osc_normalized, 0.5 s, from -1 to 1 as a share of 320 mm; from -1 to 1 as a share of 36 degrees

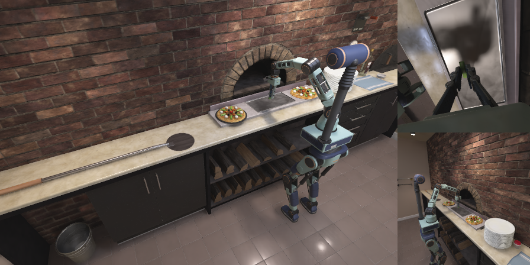R 533 125 88, 0 0 -100, 100 1 0, 15. Base. Camera -863 1353 1030, 75 -28 -60, -38 -92 -5

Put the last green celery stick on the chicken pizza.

[0.029, -0.382, 0.000, 0.000, 0.000, 0.000, 0.81, 0.000, 0.000, 0.000]
